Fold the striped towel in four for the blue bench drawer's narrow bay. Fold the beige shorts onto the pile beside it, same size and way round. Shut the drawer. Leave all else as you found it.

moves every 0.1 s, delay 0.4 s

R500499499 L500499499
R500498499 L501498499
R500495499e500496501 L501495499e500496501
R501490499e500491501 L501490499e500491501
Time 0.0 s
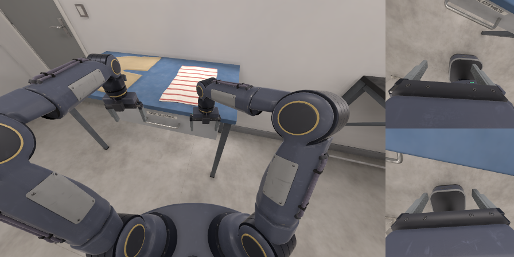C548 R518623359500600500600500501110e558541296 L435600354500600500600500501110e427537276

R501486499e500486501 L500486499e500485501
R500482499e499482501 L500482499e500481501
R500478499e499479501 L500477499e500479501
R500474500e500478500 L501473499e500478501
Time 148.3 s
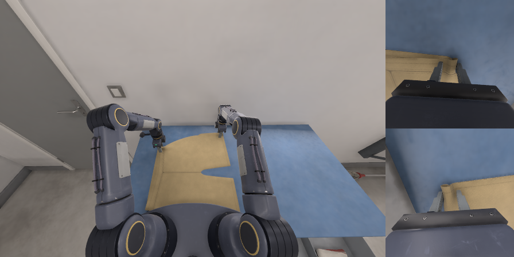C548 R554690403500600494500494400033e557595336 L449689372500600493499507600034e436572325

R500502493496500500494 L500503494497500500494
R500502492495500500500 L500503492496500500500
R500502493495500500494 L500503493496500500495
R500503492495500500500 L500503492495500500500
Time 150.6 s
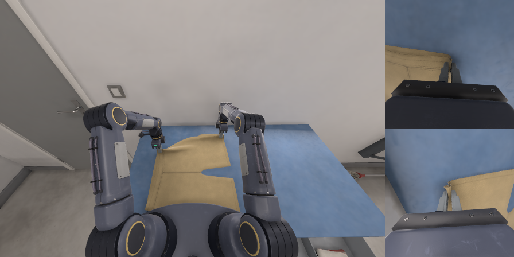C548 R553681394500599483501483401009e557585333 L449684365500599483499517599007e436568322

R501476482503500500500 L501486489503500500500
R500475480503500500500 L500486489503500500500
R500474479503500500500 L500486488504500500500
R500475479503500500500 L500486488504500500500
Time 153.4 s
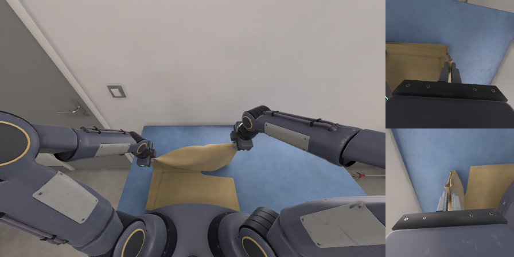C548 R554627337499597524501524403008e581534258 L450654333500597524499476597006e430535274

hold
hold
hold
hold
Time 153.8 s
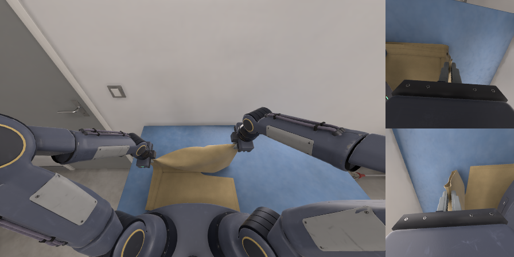C548 R554627337499597524501524403008e581534258 L450654333500597524499476597006e430535274

hold
hold
hold
hold
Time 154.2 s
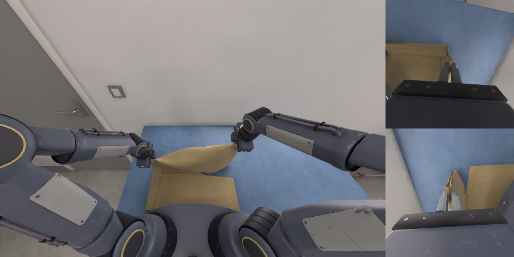C548 R554627337499597524501524403008e581534258 L450654333500597524499476597006e430535274

hold
hold
hold
hold
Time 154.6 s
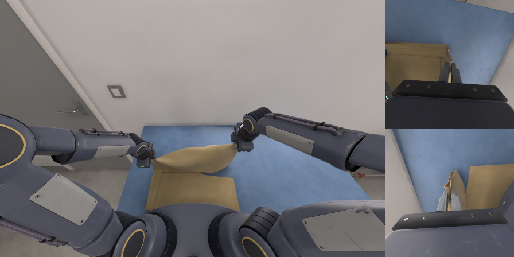C548 R554627337499597524501524403008e581534258 L450654333500597524499476597006e430535274

hold
hold
hold
hold
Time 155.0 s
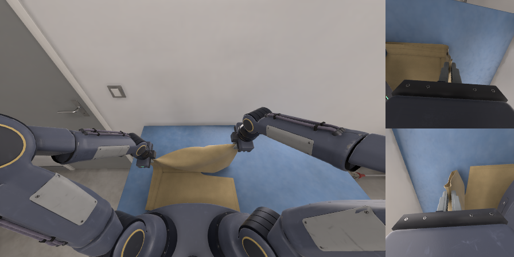C548 R554627337499597524501524403008e581534258 L450654333500597524499476597006e430535274

L500499500
R500499500 L500499501 B499500500
R500499501 L500500502 B498500500
R500499503 L500500502 B496500500
R501499503 L501499503 B495501500
R501499504 L501499504 B495501500
R500499505 L501499506 B494501500
R500500507 L500500507 B493500500
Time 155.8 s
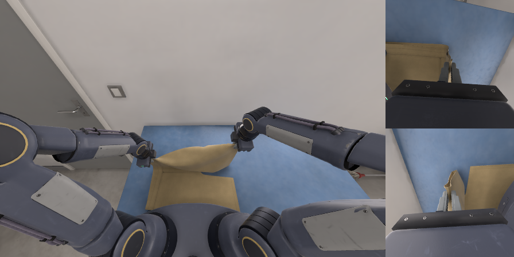C548 R554627337499597524501524403008e580534258 L450654334500597524499476597006e431536275

R501500507 L501499507 B491501500
R501499508 L501499508 B491501500
R501499508 L501499509 B490501500
R501499511 L500499511 B489501500
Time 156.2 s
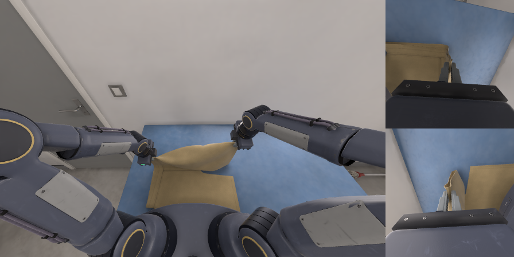C548 R554627340500597524501524403008e579534261 L450654336500597524499476597006e431536277

R501499511 L501499511 B488501500
R501499511 L501499511 B488501500
R502499512 L501500512 B487501500
R502499512 L501499513 B487502500
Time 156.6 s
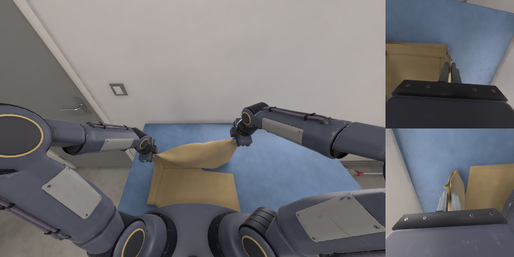C548 R554627344500597524501524403008e577534264 L451654341500597524499476597006e432537280

R501499513 L501499513 B486502500
R501499515 L501499515 B485502500
R501499515 L502499515501500500500 B484501500
R502499515 L502499515 B484501500
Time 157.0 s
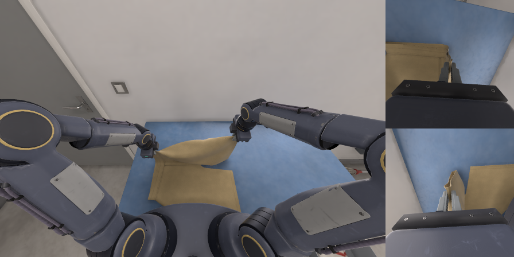C548 R555627350499597524501524403008e575534269 L451654346500597524499476597006e433538284

R502499515 L502499515 B484502500
R501499516 L501499516e498506512 B484502500
R500500516 L501500516 B483502500
R501499516 L501499517 B482502500
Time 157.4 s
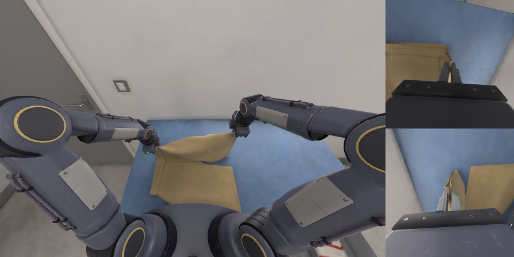C548 R556627356499597524501524403008e573534274 L452654353500597524499476597006e434539288

R503499516 L502499517 B482502500
R502499516 L502499516 B483501501
R502499518 L502499517 B482501501
R502499518 L502499518 B482502500
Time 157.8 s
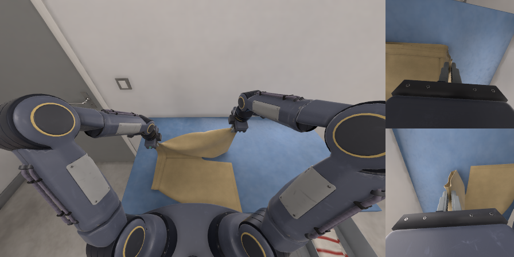C548 R556627363500597524501524403008e570535280 L452654360500597524499476597006e434542292

R502499516 L501499517 B482502500
R501499516 L501499517 B482502500
R502499517 L502499517 B482502500
R502499517 L502499517 B482502500
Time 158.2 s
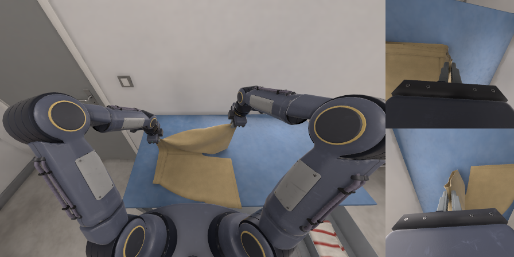C548 R557627371499597524501524403008e568537286 L453654367500597524499476597006e435544297

R501499517 L502499517 B483502500
R501499516 L501499516 B483502500
R502499516 L502499516 B483502500
R502499515 L501499515 B483501500
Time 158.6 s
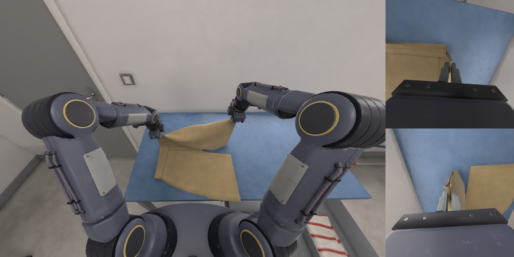C548 R558627379499597524501524403008e567540292 L454654375500597524499476597006e436547302

R502499514 L501499515 B484501500
R502499514 L502500515 B485502500
R501500514 L502499514 B486502500
R501499513 L501499513 B486502500
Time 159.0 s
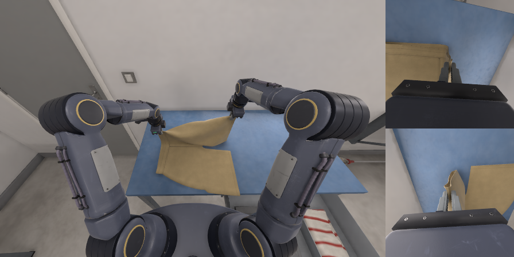C548 R558627386499597524501524403008e565543298 L455654382500597524499476597006e437550306

R501499512 L501499513 B486501500
R502499512 L501499512 B486501500
R501499511 L501498511 B488501500
R501499511 L501499511 B489501500
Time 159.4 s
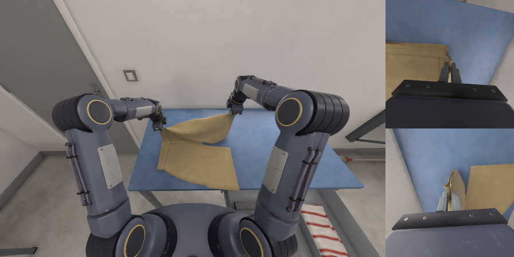C548 R559627392500597524501524403008e564546303 L455654388500597524499476597006e438554310

R500499510 L501500511 B489501500
R501499509 L501499509 B490501500
R501499507 L501498507 B491501500
R501499507 L500499507 B492501500
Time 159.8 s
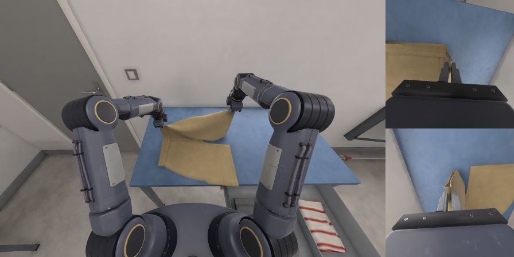C548 R559627397499597524501524403008e563549307 L456654394500597524499476597006e439557314

R501499506 L501500507 B493501500
R500499505 L501499505 B494501500
R500499505 L501499504 B494501500
R500499503 L500499503 B495500500
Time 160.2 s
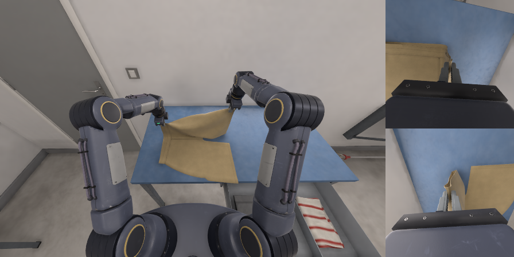C548 R560627401500597524501524403008e563552310 L456654398500597524499476597006e440559316

R501498502 L500499502 B497500500
B498500500
L500499501
R500499499
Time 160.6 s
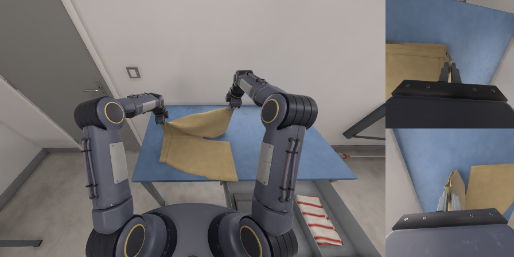C548 R560627403500597524501524403008e563554312 L456654400500597525499475597006e441561317

hold
hold
hold
hold
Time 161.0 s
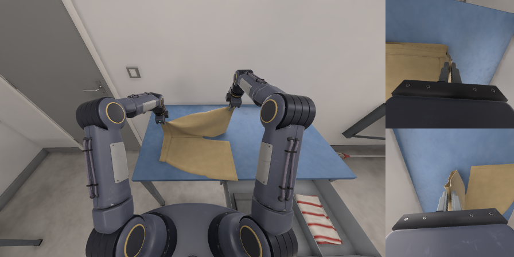C548 R560627404499597524501524403008e562554313 L456654401500597524499476597006e441561318

hold
R500501488501500500500 L500500492501500500500
R500502478502500500500 L499501486502500500500
R500503473503500500500 L499502483503500500500
R499504474502500500500 L499502484
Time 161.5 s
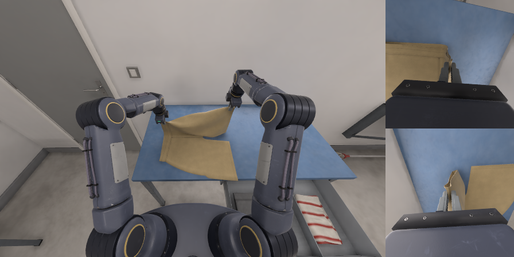C548 R560627404499597524501524403008e562554313 L456654401500597524499476597006e441561318

R500506476502500500500 L499504485502500500500
R500507477502500500500 L499504486502500500500
R500508477502500500500 L500505486503500500500
R500509478502500500500 L500505487
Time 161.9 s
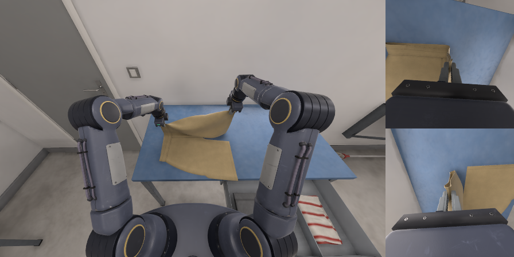C548 R560629395500596527501527404008e564547304 L456655395500596527499473596006e440557314

R500510480502500500500 L500506488502500500500
R500512481502500500500 L500506489503500500500
R500514481502500500500 L500507489503500500500
R500515481503500500500 L500508489502500500500
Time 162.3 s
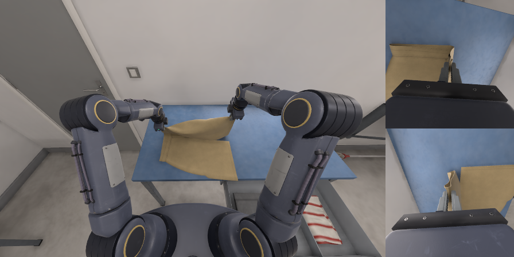C548 R560632386500595531501531405008e566542297 L456657390500595531499469595006e440554311

R500516481503500500500 L499509490502500500500
R500516482502500500500 L499509490503500500500
R501516482502500500500 L500509490503500500500
R500516482502500500500 L500508490502500500500
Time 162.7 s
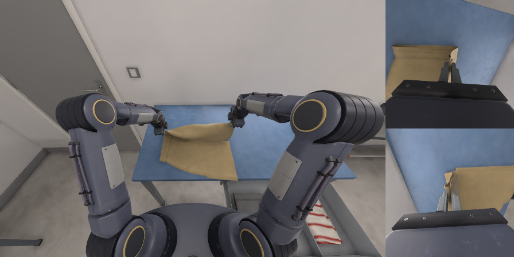C548 R560638378500594534501534406008e567540293 L456660386500594534499466594006e441552309

R500516481503500500500 L500508489502500500500
R500515482 L500508489503500500500
R500515481502500500500 L500509489503500500500
R500516482502500500500 L501509489502500500500
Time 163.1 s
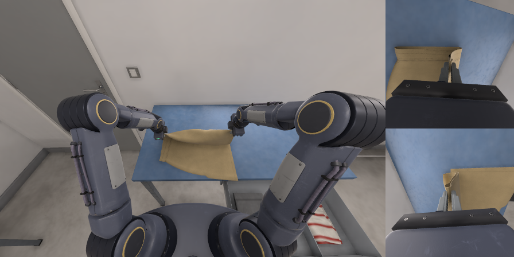C548 R560646371500593537501537407008e567539291 L456665382500593537500463593006e443552309

R500516482503500500500 L500509489502500500500
R500516482 L500508490503500500500
R500516482502500500490 L500508490503500500500
R500516483503500500500 L500508490502500500500
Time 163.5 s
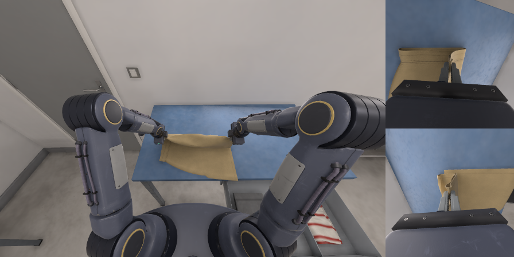C548 R560653363500591541501541409005e566539290 L456669377500591541500459591006e447551309

R500516483 L500509490502500500500
R500515484502500500500 L499508490503500500500
R500516483502500500500 L500509490503500500500
R500516483503500500500 L500508491503499500500
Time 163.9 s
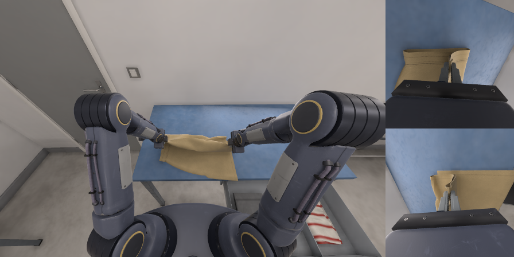C548 R560660357499590544501544410002e562539292 L456672374500590543500457590006e453551310

R501516484503500500500 L500509491
R500516484503500500500e485510517 L499508491502500500500e522508504
R500515484 L499509490503500500500e523509504
R500515485502500500500 L500508491503500500500
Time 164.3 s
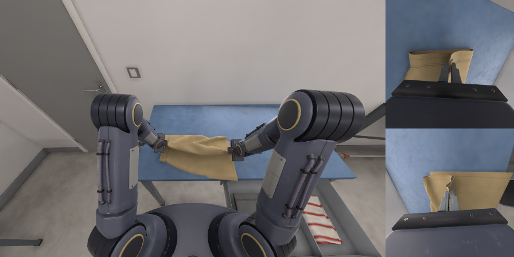C548 R560666351499589546501547411002e558541296 L456676370500588547499453588006e460553311

R500514486503500500500 L500507492503500501500
R500513487503500500500 L500507492503500501500
R500512488 L500507492
R500511489502500500500 L499505493502500500500
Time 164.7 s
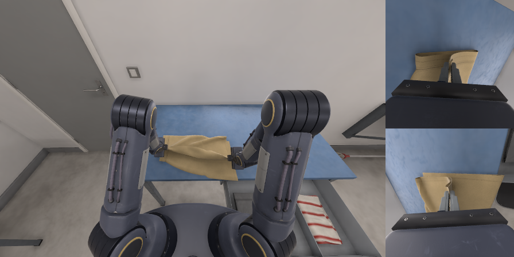C548 R561673345499587549500549413002e553545303 L456680367500587550499450587006e469556313

R499510489 L499503494
R500510489502500500500 L500501494502500500500
R500508490502500500500 L500500495
R500507491502500500500 L500501494502500500500
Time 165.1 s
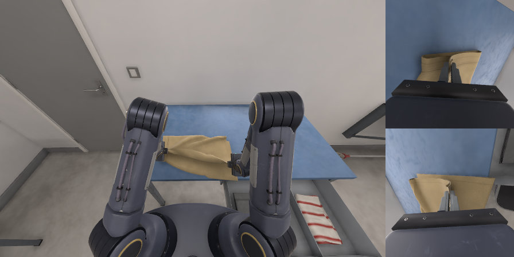C548 R560678340499585552500552415002e550551310 L456683364499585552499448585006e475559314

R500504494
hold
hold
hold
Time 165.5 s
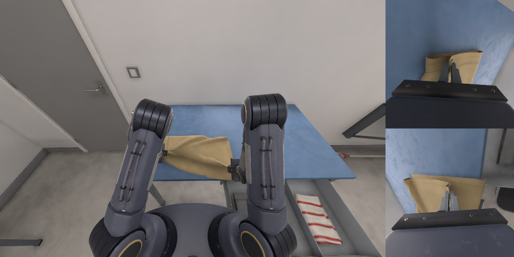C548 R561682336499584554500554416002e549557316 L456684362499584554499446584006e478561314

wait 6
R499497496498500500500
R499495493495500500500 L500499498
R500494491493500499500
R500495491494500499500 L500499498
R500496491494500500500 L500499498
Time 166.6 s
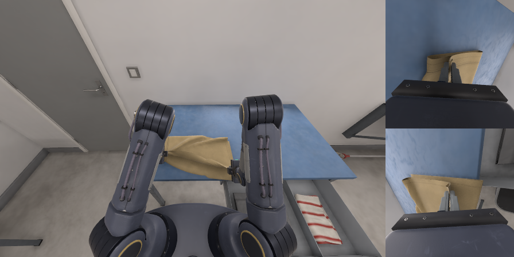C548 R561683335499584554500554416002e549557316 L456684362500584555499445584006e478561314

R500497491493500500500e503491490
R500499491494500500500 L500498498
R499500492494500500500
R499500491494500500500 L500499498
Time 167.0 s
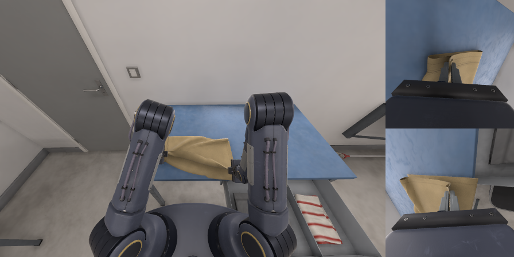C548 R560681332500588547501547412002e551551310 L456684361500584555499445584006e478561314

R500500492495500500500 L500499498
R500501491495500500500 L500498498
R500501492495501500500
R500502492495500499500 L500499498
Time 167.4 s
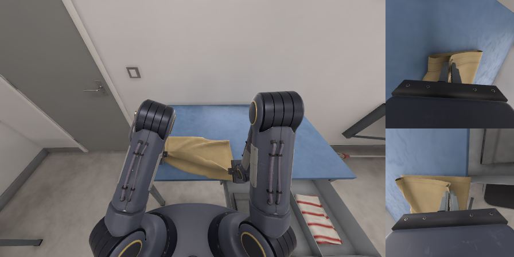C548 R560681329499592539501539408002e552549307 L456684361500584555499445584006e479561314

R500502492494500499500 L500499498
R500503491494500500500
R500504492495500500500 L500498499
R500503494497500500500 L500499498
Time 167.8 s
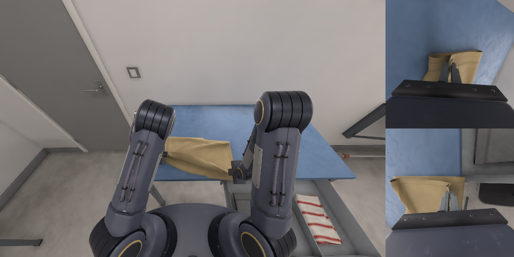C548 R560681326500595532500532405002e553548306 L456683361500584555500445584006e479561313

hold
hold
hold
hold
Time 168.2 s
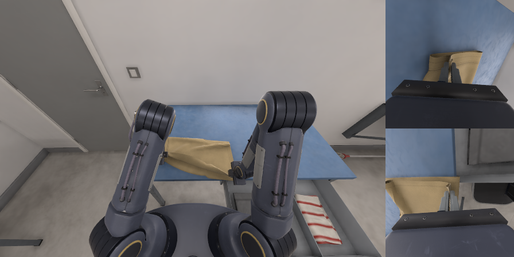C548 R560683323500597525501525403002e555548307 L456683360500584555500445584006e479560313

hold
L499499500
hold
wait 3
L499500499500500500539
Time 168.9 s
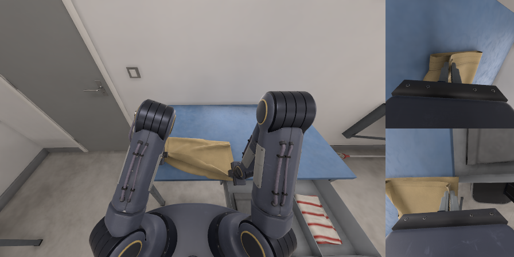C548 R560683323500597524501524403002e555548307 L456683360500584555500445584006e479560313

hold
hold
hold
hold
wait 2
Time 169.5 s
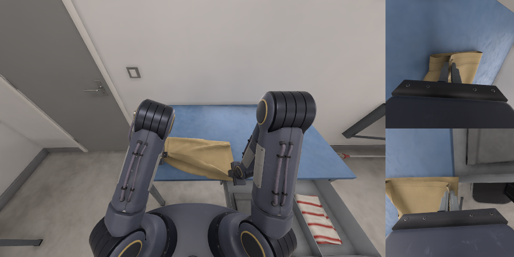C548 R560683323500597524501524403002e555548307 L456683360500584555500445584008e478560313

hold
L500499499499500500500
L500498498497500500500
L500497498495500500500
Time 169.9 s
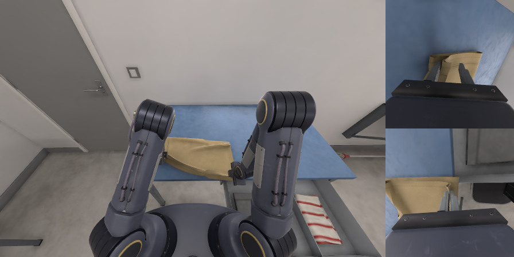C548 R560683323500597524501524403002e555548307 L456683360500584555500445584045e478560313

L500496498494500500500
L500496497494500500500
L500497497494500499500
L500498496494500500500
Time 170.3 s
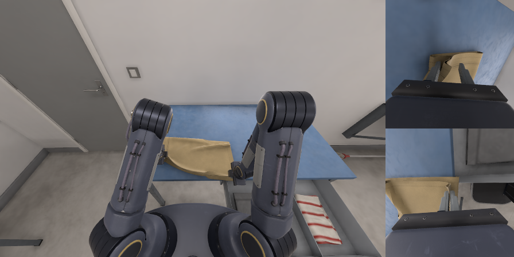C548 R560683323500597524501524403002e555548307 L456683360500586551500449586045e475558313

L500499494494500500500
L502500491494500500500
L503500487494500500500
L503501484494500500500
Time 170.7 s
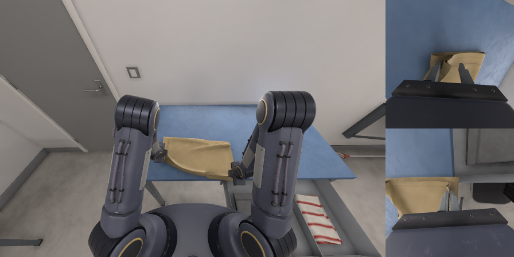C548 R560683323500597524501524403002e555548307 L456682359500590544499456590045e467554312

L504501481494500500500
L505501479493500500500
L505501479493500500500
L504501480494500499500
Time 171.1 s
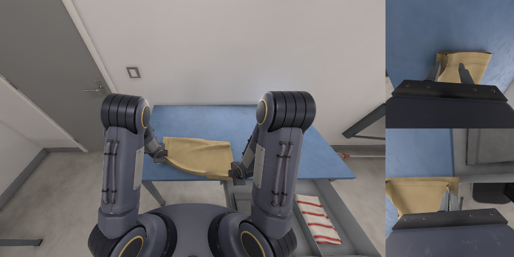C548 R560683323500597524501524403002e555548307 L457682354499594535499465594045e462552310

L504501480494500499500
L504500482494500500500
L503500486494500500500
L503499489494500500500
